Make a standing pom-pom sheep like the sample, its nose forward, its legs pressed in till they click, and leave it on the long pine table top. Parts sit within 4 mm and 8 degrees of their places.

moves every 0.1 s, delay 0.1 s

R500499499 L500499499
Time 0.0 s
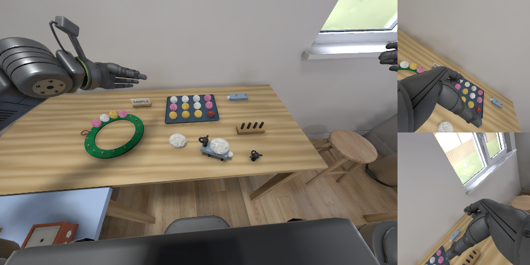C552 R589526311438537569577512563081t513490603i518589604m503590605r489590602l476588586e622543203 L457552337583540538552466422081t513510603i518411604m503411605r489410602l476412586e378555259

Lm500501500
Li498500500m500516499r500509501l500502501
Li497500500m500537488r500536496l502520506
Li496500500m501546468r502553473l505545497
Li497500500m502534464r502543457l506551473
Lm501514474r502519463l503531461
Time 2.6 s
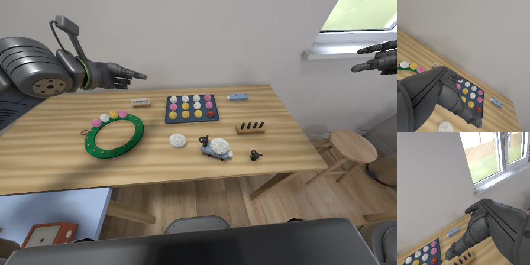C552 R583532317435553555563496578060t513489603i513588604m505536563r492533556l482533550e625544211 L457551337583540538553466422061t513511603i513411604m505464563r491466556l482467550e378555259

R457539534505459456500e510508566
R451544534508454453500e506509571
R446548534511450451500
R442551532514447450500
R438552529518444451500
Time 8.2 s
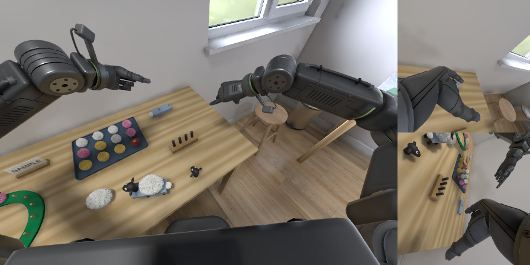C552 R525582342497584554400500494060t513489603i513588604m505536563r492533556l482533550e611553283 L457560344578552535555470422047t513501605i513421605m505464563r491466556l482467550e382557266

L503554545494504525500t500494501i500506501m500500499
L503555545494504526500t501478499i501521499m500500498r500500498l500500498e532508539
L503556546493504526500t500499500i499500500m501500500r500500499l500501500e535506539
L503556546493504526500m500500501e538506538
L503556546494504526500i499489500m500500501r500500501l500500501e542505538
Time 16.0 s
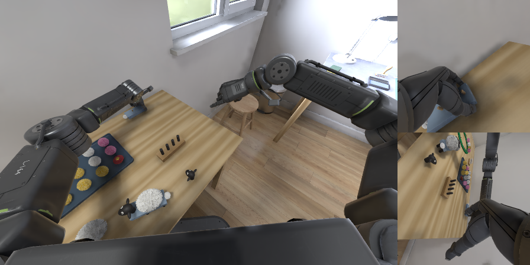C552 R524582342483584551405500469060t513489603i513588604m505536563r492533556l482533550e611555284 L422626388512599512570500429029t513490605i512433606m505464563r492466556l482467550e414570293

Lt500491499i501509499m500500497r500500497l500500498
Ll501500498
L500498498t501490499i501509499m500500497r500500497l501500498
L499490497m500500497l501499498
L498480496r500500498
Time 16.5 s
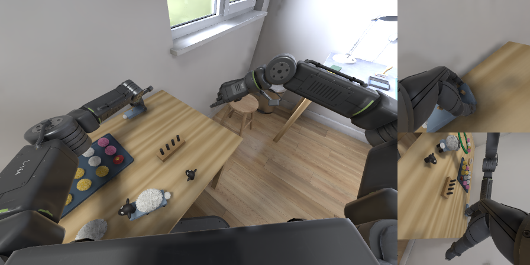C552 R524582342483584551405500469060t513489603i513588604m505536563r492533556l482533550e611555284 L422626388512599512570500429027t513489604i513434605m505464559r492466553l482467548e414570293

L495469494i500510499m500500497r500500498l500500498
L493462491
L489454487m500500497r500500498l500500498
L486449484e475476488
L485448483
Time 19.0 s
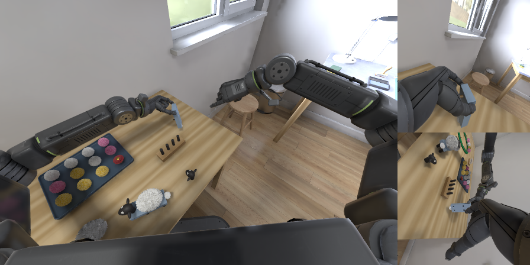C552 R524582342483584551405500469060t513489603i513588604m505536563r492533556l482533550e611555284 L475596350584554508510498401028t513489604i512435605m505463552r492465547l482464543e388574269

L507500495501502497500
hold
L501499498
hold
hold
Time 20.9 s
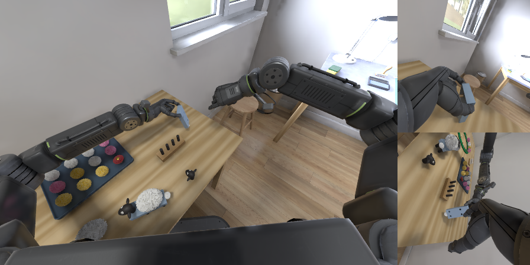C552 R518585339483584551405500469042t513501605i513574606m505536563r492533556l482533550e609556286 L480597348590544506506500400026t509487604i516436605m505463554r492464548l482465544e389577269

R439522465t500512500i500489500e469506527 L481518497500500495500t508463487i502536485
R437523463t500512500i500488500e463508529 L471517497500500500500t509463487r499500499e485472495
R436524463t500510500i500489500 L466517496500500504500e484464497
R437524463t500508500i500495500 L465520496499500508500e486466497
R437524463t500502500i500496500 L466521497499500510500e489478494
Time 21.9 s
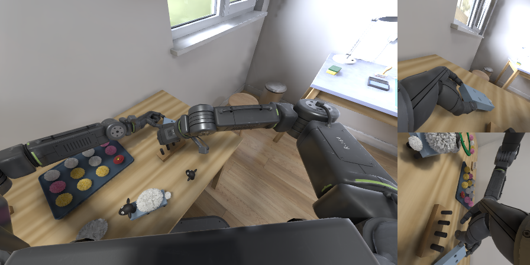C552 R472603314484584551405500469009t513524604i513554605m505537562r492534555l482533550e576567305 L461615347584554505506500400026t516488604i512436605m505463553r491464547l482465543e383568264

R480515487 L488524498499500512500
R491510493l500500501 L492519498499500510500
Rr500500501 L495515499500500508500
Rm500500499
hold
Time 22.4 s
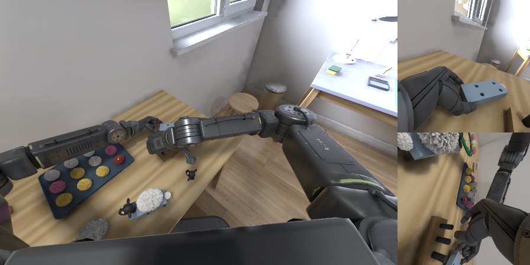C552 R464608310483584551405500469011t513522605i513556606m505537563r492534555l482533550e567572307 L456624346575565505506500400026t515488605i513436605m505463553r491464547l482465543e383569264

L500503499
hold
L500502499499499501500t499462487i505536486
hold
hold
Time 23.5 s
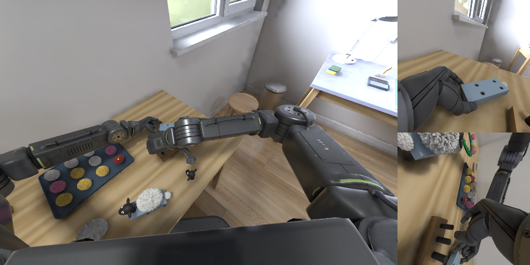C552 R464608310483584551405500469012t513522605i513556606m505537562r492534556l482533550e566573307 L455624347574567505507500400026t516488605i513436605m505463553r491464547l482465543e383570264

R500500500
hold
hold
hold
R500506501501501500500
R500513502
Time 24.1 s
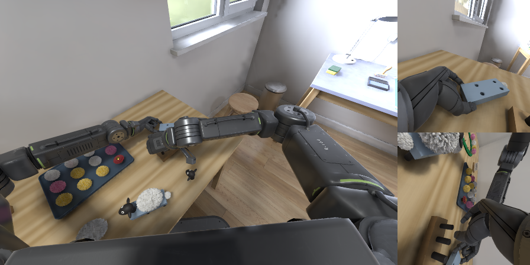C552 R464608310483584552405500469012t513522605i513556606m505537562r492534556l482533550e566573307 L455624347574567505507500400026t515488605i513436605m505463553r491464547l482465543e383570264

R499518503
R499519503
R500517503
R500515502
Lt498463487i505536485
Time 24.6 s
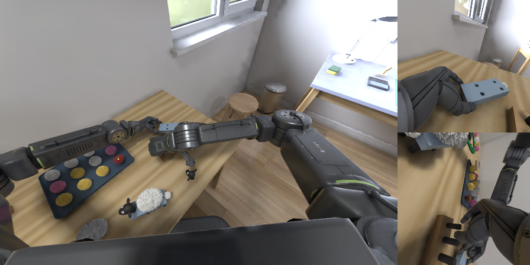C552 R464615311484584552405500470012t513522605i513556606m505537562r492534556l482533550e566577305 L455624347574567505507500400026t514488605i513436605m505463553r491464547l482465543e383570264

hold
hold
Rt500504500i500496500
R501500500t500506500i501494500
Rt500506500i501494500
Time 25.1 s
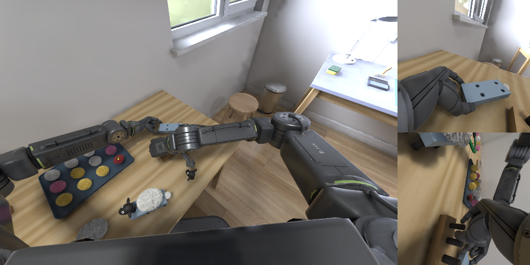C552 R464617312484584552405500470009t513524605i513554606m505537562r492534556l482533550e566578305 L455624347574567505507500400026t513488604i515436605m505463553r491464547l482465543e383570264

Rt500506500i501494500
Rt500506500i500494500
Rt500504499i500496499r500500499
Rt501507497i501492496m500500498r500500498l501500498
Rm500500497r500500497
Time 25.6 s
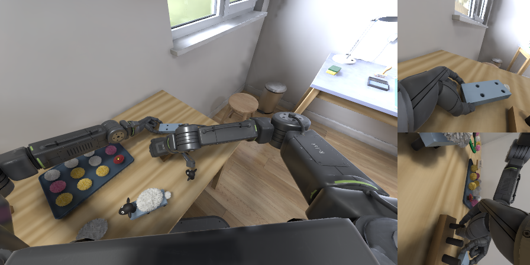C552 R464617312484584552405500470002t513529605i513549606m505537562r492534555l482533550e566578305 L455624347574567505507500400026t512487604i515436605m505463553r491464547l482465543e383570264

R500498500t501510497i502490497l501500498 Lt503463487
R500491500m500500497r500500498l500500498
R500484502
R501481512m500500497r500500498l500500498
R501482526499499501500
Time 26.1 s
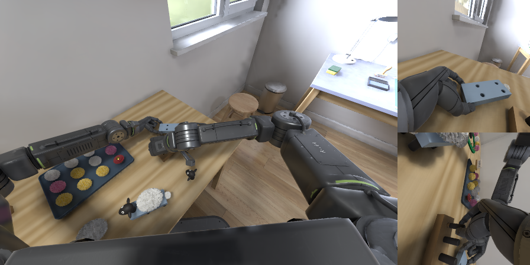C552 R464614312484584552405500470001t513529605i514549606m505537558r492533552l482533547e566577306 L455624347574567505507500400026t512488604i515436605m505463553r491464547l482465543e383570264

R501484544
R501485559498499500500m500500499r500501498l500501499
R501485569
R501485573499499500500
R501488568499499501500 Lt504462487i503536486
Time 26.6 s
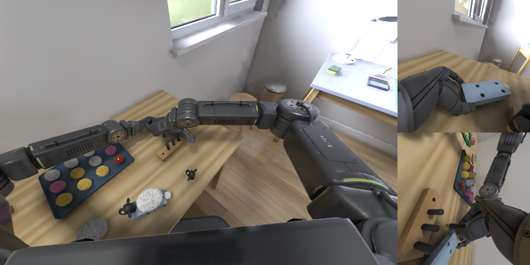C552 R464608331484585550405500469001t513529605i514549606m505537556r492534550l482534545e566569308 L455624347574567505507500400026t512488604i515436605m505463553r491464547l482465543e383570264

R501493558
R501500541
R501506524500500500500
R501507511
hold
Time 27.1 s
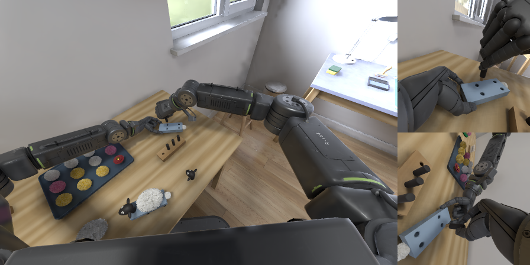C552 R464607349483585549405499468001t513529605i514549606m505537556r492534549l482534545e562566309 L455624347574567505507500400026t515488604i513436605m505463553r491464547l482465543e383570264

R501502500
hold
hold
hold
R500504498502500502500
R499508498503500504500
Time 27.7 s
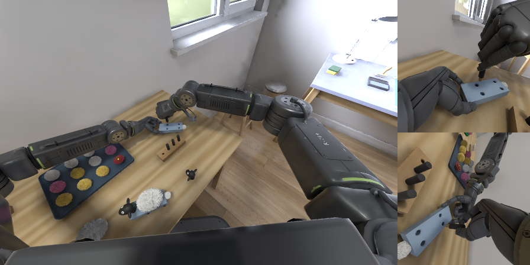C552 R464608350483585549405499468001t513529605i514549606m505537556r492534549l482534545e561567309 L455624347574567505507500400026t515488604i513436605m505463553r491464547l482465543e383570264

R499511497503500504500e503507498
R499513497502500503500 Lt500462487
R500512498
R500512498t501507498i500492498r500501499l500500499
Rt500502499i500497499r500501500l500500499
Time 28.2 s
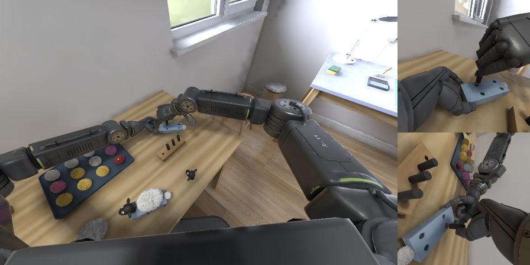C552 R463612349480583552405497468001t513529605i514549606m505537556r492534549l482534545e562569308 L455624347574567505507500400026t515488604i513436605m505463553r491464547l482465543e383570264

Rt500499500i500501500r500499500l500500501
Rt500499500r500499500l500500501
Rt500499500i500502500
Rt500498500i500502500
Rt500495500i500506500m500500501r500500501
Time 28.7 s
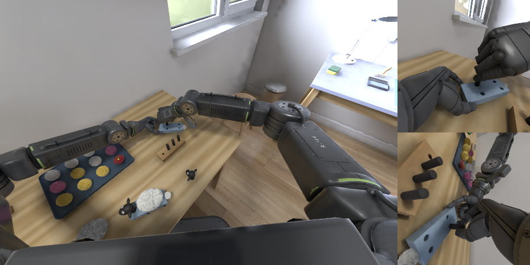C552 R463614349479583552405497468004t512527605i514551606m505537555r492534549l482534545e562570308 L455624347574567505507500400026t515488604i513436605m505463553r491464547l482465543e383570264

Rt500495500i499506500m500501503r500500503l501499502 Lt499462487
Ri499504499r500500503l501499503
Rm500501503r500499503l501499503
Rm500500502r500500502
Rm500500502r500500502l500500501
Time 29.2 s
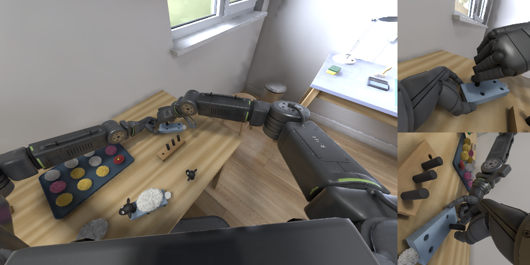C552 R463614349479583552405497468013t512522605i513557605m505538559r492533553l482532549e562570308 L455624347574567505507500400026t514488604i513436605m505463553r491464547l482465543e383570264

R501498500l500500501
R501490500m500500501r500500502
R502482501
R509481503m500499501
R516486505
R516496506
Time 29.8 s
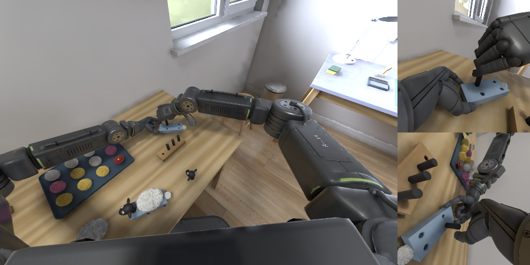C552 R464610350479583552405497468013t512522605i513557605m505537561r492534555l482532550e564568308 L455624347574567505507500400026t514488604i513436605m505463553r491464547l482465543e383570264

R512505504m500500501
R506510502 Lt499462487
R503511502m500500501
R502511502
R502513502
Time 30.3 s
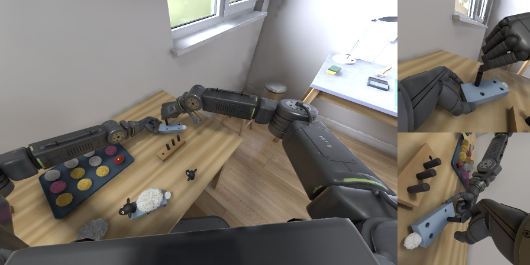C552 R468611352479583552405496468013t512522605i512558605m505537562r492534556l482532550e566569308 L455624347574567505507500400026t514487604i512436605m505463553r491464547l482465543e383570264

R502513502
Ri501497500
hold
Lt498464487i506538485
Ri501496500
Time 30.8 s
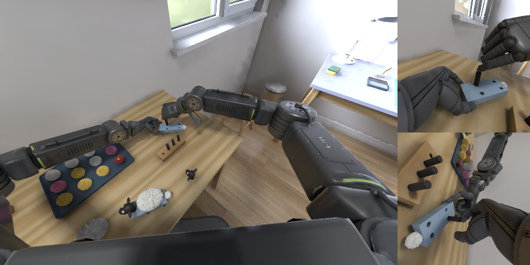C552 R468611353477582552405495468014t512522605i512559605m505537562r492534556l482532550e566570308 L455624347574567505507500400025t514486604i512435605m505463553r491464547l482465543e383570265

Ri501495500
R501510499
R501502499
R502494497i502494500
R502490485
R502487471e511487501
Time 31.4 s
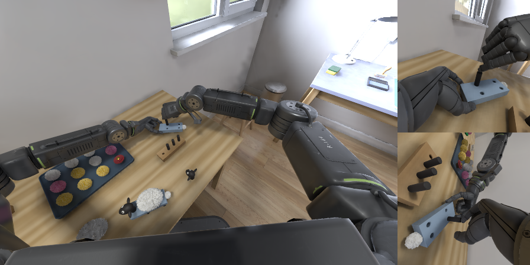C552 R468611352478583552405495468012t512522605i513557606m505537562r492534556l482532550e566570308 L455624347574567505507500400025t514487604i513435605m505463553r491464547l482465543e383570264

R502487453500501498500i500499500e514488500
R502491440500501498500i499503500
R503494433500501498500
R503496432499501498500
R503498438499501498500
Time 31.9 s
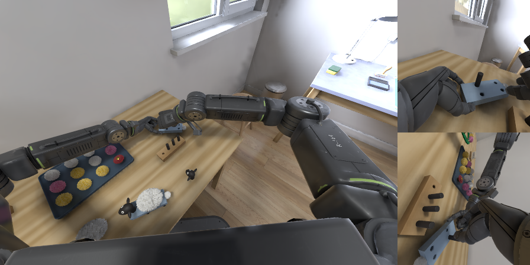C552 R469606333481583553405498469012t512522605i513556605m505537562r492534556l482532550e571566307 L455624347574567505507500400026t512487604i513435605m505463553r491464547l482465543e383570264

R502500448
R501504463
R501507477
R501507488
hold
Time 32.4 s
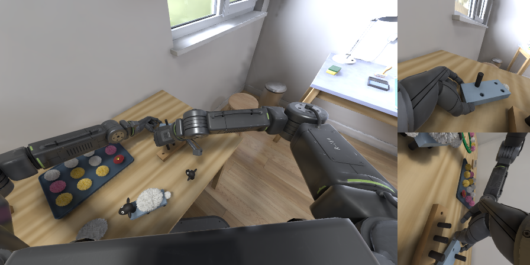C552 R469608316483584552405499470012t512522605i513556605m505537562r492534556l482532550e572571306 L455624347574567505507500400025t511487604i514435605m505463553r491464547l482465543e383570264

hold
hold
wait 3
R500506501500500499500 Lt502464487i504537485
R501513502
R500518502
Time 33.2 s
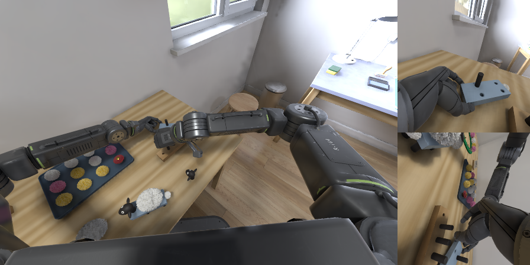C552 R469608316483584552405499470012t512522605i513556605m505537562r492534556l482532550e572571306 L455624347574567505507500400025t511487604i514435605m505463553r491464547l482465543e383570264

R500519503
R500517503 Lt503463487
R500515502
hold
hold
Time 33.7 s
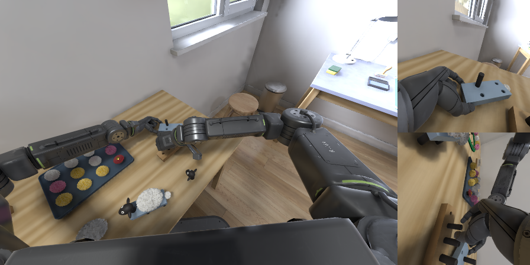C552 R469615317484584552405500470012t512522605i513556605m505537562r492534556l482532550e572575305 L455624347574567505507500400025t511487604i515435605m505463553r491464547l482465543e383570264

Lt504463487
Rt500504500i500497500
Rt500507500i500495500
Ri500495500
Rt500506500i500494500
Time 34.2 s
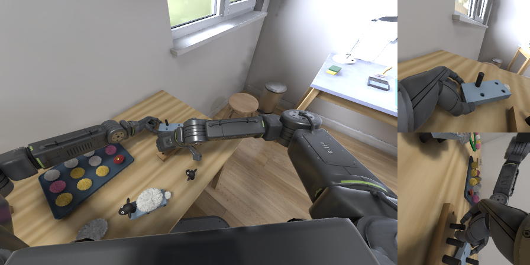C552 R469617317484584552405500470008t512525605i513554606m505537562r492534556l482532550e572575305 L455624347574567505507500400026t512487604i515435605m505463553r491464547l482465543e383570264

Rt500506500i500494500 Lt504463487
Rt500502499i500497499
R501500500t501507497i501493497m500500499r500500499
Rt501508497i501493497m500500497r500500497l500500498
R501499500t501509498i501492498
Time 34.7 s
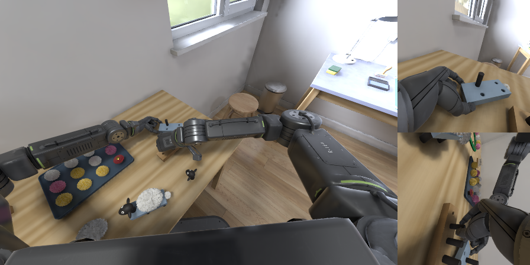C552 R469617317484584552405500470002t512529605i513550606m505537562r492534555l482532550e572575305 L455624347574567505507500400026t513487604i515435605m505463553r491464547l482465543e383570264

R501492499m500500497r500500497l501500498
R500485501500499500500t501508498m500500497l501501498
R499479509500498500500r500500498 Lt504463487
R497477520500496500500
R494476536499494500500m500500497r500501498l500500498
